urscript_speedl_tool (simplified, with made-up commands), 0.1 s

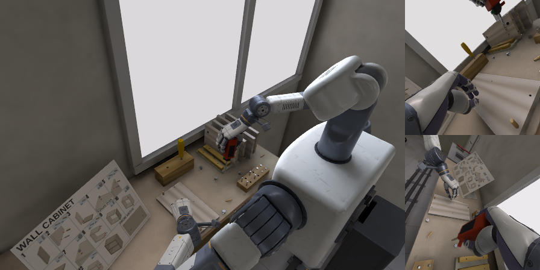R 142 789 861, -6 100 -2, -95 -6 -32, 36, tips 16 23 124, 21 74 125, 4 74 125, -12 69 121, -28 71 109. L -40 969 670, -9 91 41, 20 42 -88, 3, tips 15 -38 124, 24 -56 125, 6 -55 125, -10 -41 66, -21 -39 59. Base. Camera 1031, 2 64 77, 100 -4 0

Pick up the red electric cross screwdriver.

right: speedl(in_tool([0.101, -0.140, -0.004, -0.03, 0.02, -0.76]), a=5)
right: rq_move(198)
right: set_thumb([0.000, 0.000, 0.000])
right: set_index([0.000, 0.000, 0.000])
right: set_middle([0.000, 0.000, 0.000])
right: set_ring([0.000, 0.000, 0.000])
right: set_little([0.000, 0.000, 0.000])
left: speedl(in_tool([0.000, 0.000, 0.000, 0.00, 0.00, 0.00]), a=5)
left: rq_move(249)
left: set_thumb([0.000, 0.000, 0.000])
left: set_index([0.000, 0.000, 0.000])
left: set_middle([0.000, 0.000, 0.000])
left: set_ring([0.000, 0.000, 0.000])
left: set_little([0.000, 0.000, 0.000])
set_base([0.000, 0.000, 0.00])
